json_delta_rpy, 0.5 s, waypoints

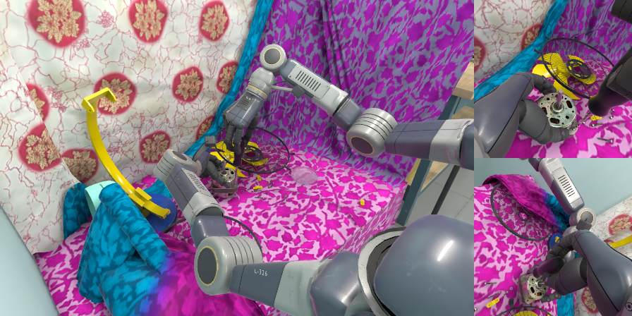R 617 -36 187, 9 10 -99, -15 98 8, 20, tips 15 30 124, 24 64 125, 6 66 125, -10 43 56, -22 42 51. L 675 -15 60, -28 -58 -76, -91 43 0, 68, tips 15 -6 125, 24 -88 126, 7 -89 125, -11 -43 56, -22 -42 51. Camera 73 441 675, 61 -52 -59, -66 -75 -2

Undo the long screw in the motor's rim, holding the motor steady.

{"right": {"position": {"x": 0.0, "y": -0.1, "z": -0.7}, "rotation": {"roll": -0.1, "pitch": 0.0, "yaw": -0.1}, "grip": 0.34, "thumb": {"thumb_x": -0.1, "thumb_y": -9.5, "thumb_z": 0.1}, "index": {"index_x": 0.2, "index_y": 8.5, "index_z": -0.1}, "middle": {"middle_x": 0.0, "middle_y": 8.9, "middle_z": 0.1}, "ring": {"ring_x": -0.1, "ring_y": -0.9, "ring_z": 1.8}, "little": {"little_x": 0.2, "little_y": -0.5, "little_z": 2.0}}, "left": {"position": {"x": -0.2, "y": -0.1, "z": 0.3}, "grip": 0.56, "thumb": {"thumb_x": 3.4, "thumb_y": -43.1, "thumb_z": -9.0}, "index": {"index_x": -1.7, "index_y": 20.9, "index_z": -1.8}, "middle": {"middle_x": -0.6, "middle_y": 23.9, "middle_z": -5.8}, "ring": {"ring_x": -0.2, "ring_y": -0.2, "ring_z": -0.2}, "little": {"little_x": 0.8, "little_y": 0.8, "little_z": 0.7}}}
